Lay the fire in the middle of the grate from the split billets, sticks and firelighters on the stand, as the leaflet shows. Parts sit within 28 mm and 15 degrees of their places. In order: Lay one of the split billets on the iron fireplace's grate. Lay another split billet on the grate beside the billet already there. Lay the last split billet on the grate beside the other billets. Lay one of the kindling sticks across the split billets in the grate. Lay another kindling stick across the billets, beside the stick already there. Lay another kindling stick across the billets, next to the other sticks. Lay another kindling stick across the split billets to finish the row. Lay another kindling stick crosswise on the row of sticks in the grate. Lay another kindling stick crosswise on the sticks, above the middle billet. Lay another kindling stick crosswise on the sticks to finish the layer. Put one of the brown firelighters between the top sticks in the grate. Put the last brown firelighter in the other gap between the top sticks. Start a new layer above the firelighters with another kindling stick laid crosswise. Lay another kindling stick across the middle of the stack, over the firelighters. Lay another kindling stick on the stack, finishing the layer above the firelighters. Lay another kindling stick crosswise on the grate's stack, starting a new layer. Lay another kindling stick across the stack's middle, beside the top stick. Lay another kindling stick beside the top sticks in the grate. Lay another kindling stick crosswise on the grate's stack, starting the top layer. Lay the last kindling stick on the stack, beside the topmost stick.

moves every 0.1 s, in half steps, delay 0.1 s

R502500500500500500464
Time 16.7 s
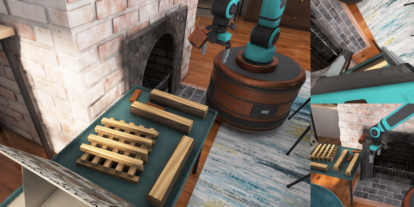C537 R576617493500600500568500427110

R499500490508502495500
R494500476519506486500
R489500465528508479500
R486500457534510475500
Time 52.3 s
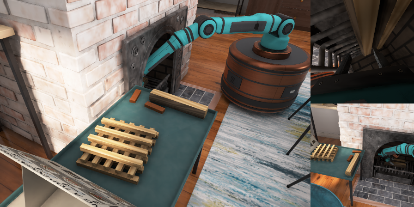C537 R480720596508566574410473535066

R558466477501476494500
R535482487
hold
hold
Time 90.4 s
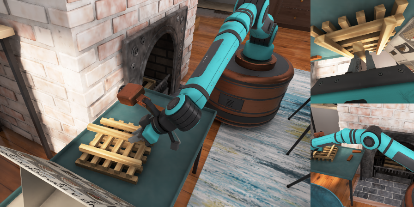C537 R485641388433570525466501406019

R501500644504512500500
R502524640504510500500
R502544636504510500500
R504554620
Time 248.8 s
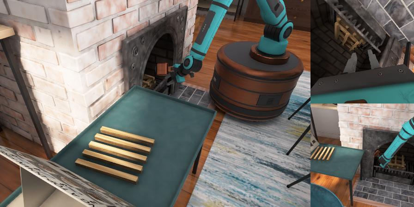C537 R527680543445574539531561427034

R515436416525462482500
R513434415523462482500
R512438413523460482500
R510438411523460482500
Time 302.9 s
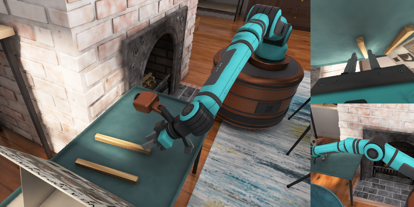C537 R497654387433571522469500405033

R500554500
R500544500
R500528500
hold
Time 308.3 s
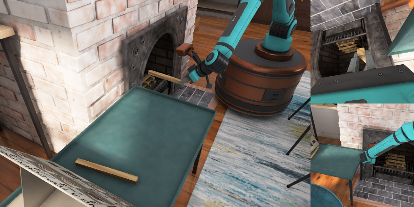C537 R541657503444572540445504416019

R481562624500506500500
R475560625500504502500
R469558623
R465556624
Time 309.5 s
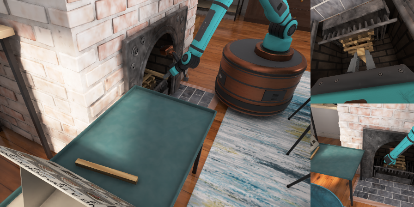C537 R521684565442572539446502416019

R440530622500494502500
R438530622498492504500
R436530622498492504500
R436534620498492504500
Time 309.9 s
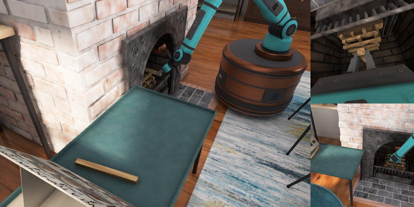C537 R510689585440571536449501414019

R438538618
R443550607500494502500
R450560593500494502500
R464568569
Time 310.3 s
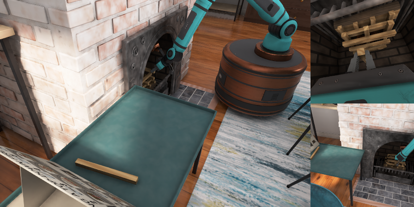C537 R500696603438571534452501412019

R478570546
R488560525500498502500
R497546510500498502515
R500528502
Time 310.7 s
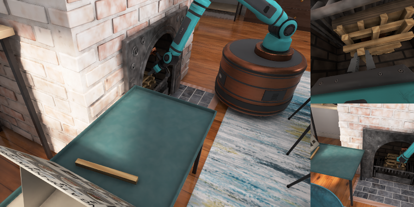C537 R497707609438571533454500411032

hold
hold
R504498500
R514486495
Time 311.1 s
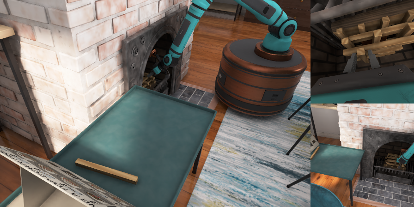C537 R497709609437570533454500411034

R525470488
R542448472
R555432459502500500500
R565424436504498502500
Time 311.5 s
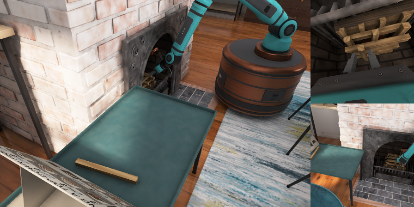C537 R503702605437570533454500411034

R567424422506496501500
R563434412506496499500
R553448417506496499500
R535468441
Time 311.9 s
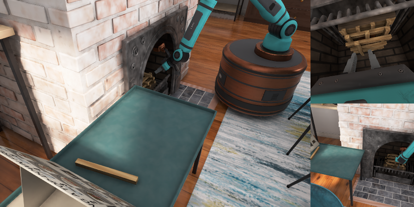C537 R513690592436569534456503410034

hold
R505496490502500500500
hold
hold
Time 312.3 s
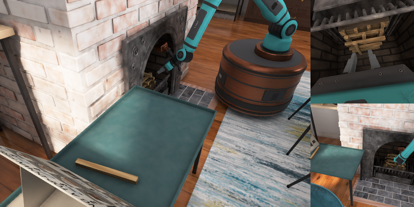C537 R515688588436568535456504410034

R502500500
hold
hold
R502500500
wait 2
R513494469502498500500
R522486436504494498500
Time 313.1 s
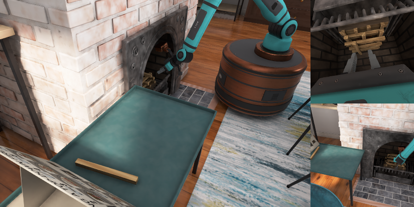C537 R515688587436568535457505410034

R531476399504492498500
R534470381506490497500
R531464371506490499500
R529458367504490500500
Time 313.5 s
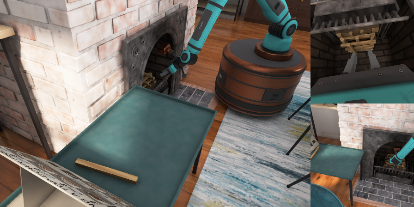C537 R521683569435568534461508408034

R523454368502490500500
R518450366502492502500
R512446366502492502500
R508444367500494502500
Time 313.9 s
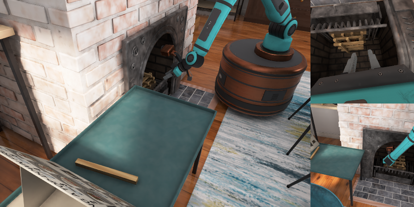C537 R524675547433567532466509407034

R505442369500494502500
R502442367500496504500
R502444367498496504500
R502446367498498504500
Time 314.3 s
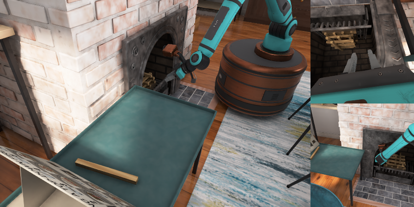C537 R524666524431566530468509406034

R500446367
R498448366498500504500
R498450364
R500456363
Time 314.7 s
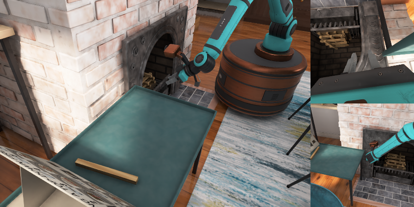C537 R524657502430565529468508406034

R498462364498500500500
R496468362496500500500
R494474360
R494482358496500498500
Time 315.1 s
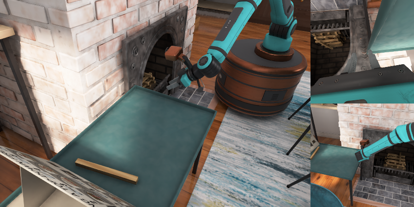C537 R524651479430565529468507406034

R491488356496500498500
R489494356494500497500
R491498356494500497500
R491500356494500497500
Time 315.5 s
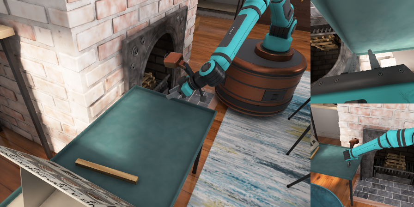C537 R522650455432568527467505406034

R491504356494498497500
R494506360492498499500
R495506372492496499500
R496504388492496499500
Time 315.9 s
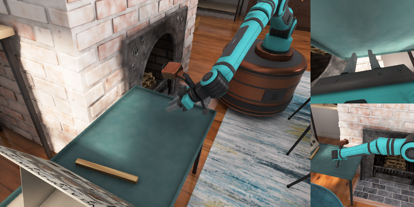C537 R521651432433570525468502405034

R498502426
R499502464496498500500
hold
hold
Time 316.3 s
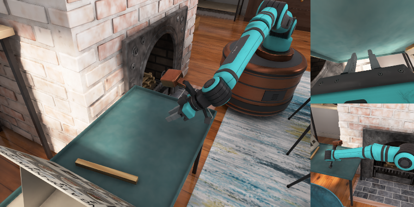C537 R520651422433571522469500405034

hold
hold
B500498500
B501493500
B501484500
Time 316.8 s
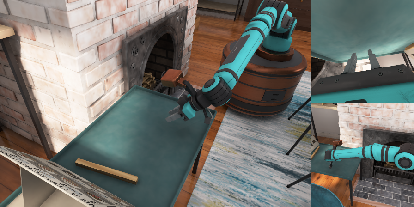C537 R520651422433571522469500405034

B501475500
B502468500
B502462500
B502456499
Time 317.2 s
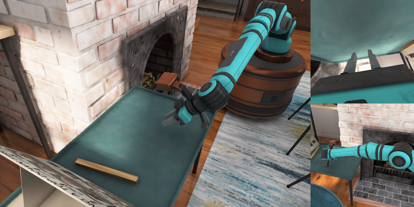C537 R514651412433571522469500405034

B503451499
B504448500
B505446500
B505445500
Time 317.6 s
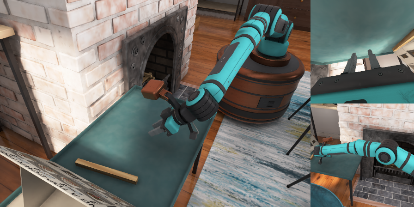C537 R500650396433571521469500405034

B505445500
B504447501
B504450501
B503455501
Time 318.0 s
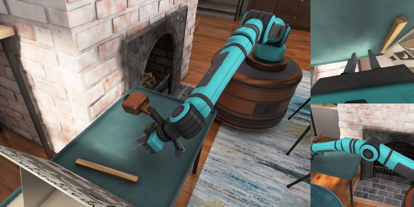C537 R486651377433571522469500405034

B502460500
B501466500
B501474500
B501482500
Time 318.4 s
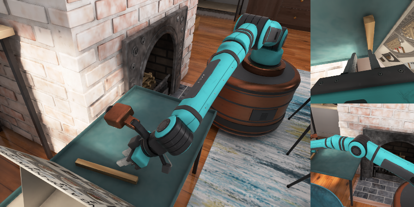C537 R476651364433571522469500405034

B501490500
hold
hold
hold
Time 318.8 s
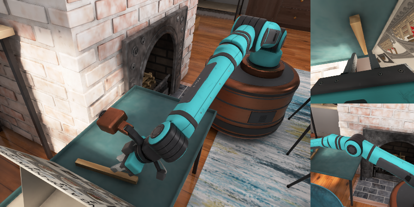C537 R474651361433571522469500405034

hold
hold
R500522496
R497540492
R497554492
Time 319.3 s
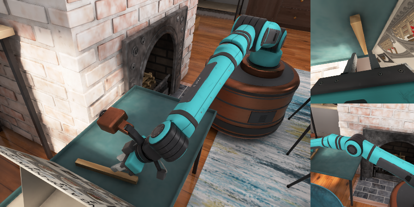C537 R474652361433571522469500405034

R499554494
R502546498
R502536500
R500522500
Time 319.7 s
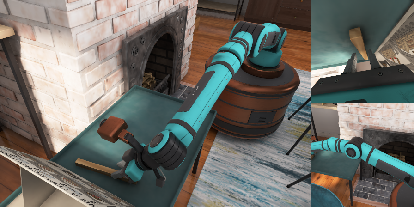C537 R474660360433571522469500405034

hold
hold
R502504500500500500476
hold
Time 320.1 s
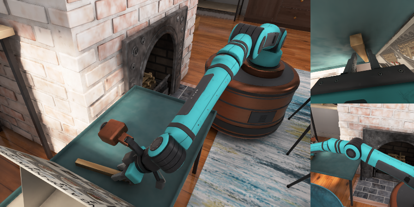C537 R474662360433571522469500405032

hold
hold
R500500500
R500484500
R499468506500502500500
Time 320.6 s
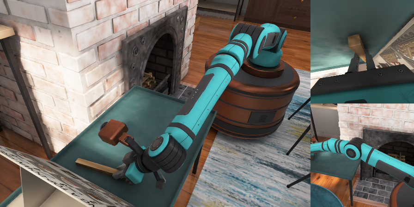C537 R474662360433571521469500405019

R498452522502504500500
R496448545502506500500
R491452575502510500500
R489462603502514498500
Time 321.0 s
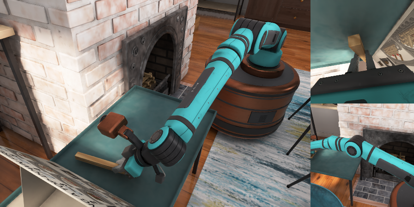C537 R473654365433571523467500406019

R487474626504516498500
R488484636504518498500
R488492638504518500500
R488498638502518500500
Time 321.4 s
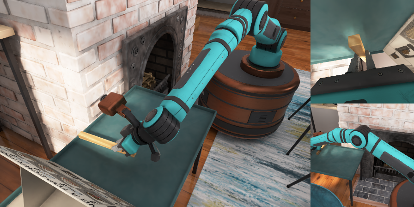C537 R471649385436571530459502409019

R491502625502514500500
R493504607502512500500
R496504571
hold
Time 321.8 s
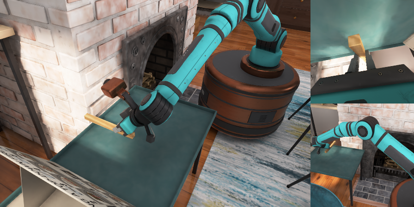C537 R469649405439571535452502412019

hold
hold
hold
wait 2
R500504498
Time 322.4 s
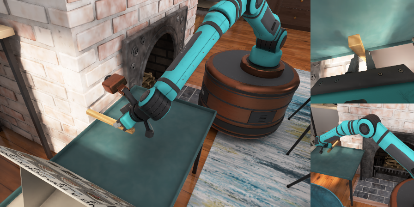C537 R469649408439571536451503413019

R498506496
hold
hold
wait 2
B500504500
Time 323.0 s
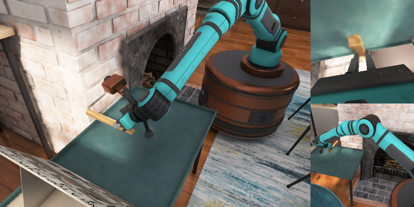C537 R469650408439571536451503413019

B500511500
B499521500
B499531499
B499540499
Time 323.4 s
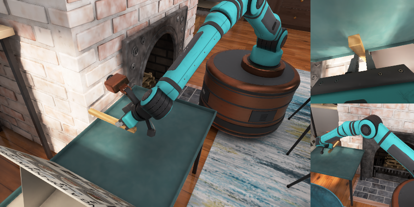C537 R472650413439571536451503413019

B499548499
R502502500 B498555500
B497561499
B497565499
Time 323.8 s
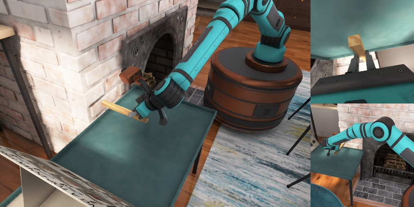C537 R486650430439571536451503413019

B499567498
B500569498
B499570498
B498568499
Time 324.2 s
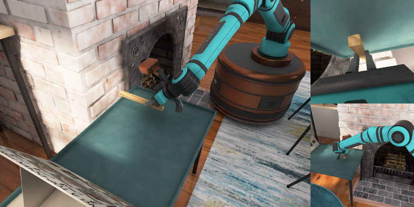C537 R503651453440571537451503413019

B497565499
B497560500
B497555500
B498548500
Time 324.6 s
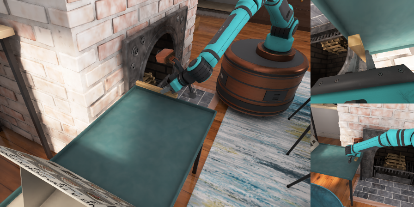C537 R520650476440571537450503413019

B499541500
B499533500
B499523500
B500513500
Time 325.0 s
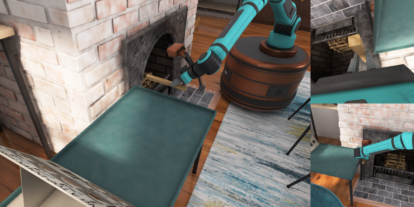C537 R530650489440571537450503413019

hold
hold
hold
hold
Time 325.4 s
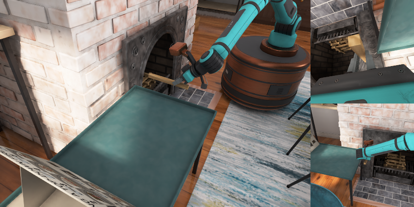C537 R532650490440571537450503413019

R500516526500502500500
R495538553498506500500
R491562583498508500500
R489574599498510500500
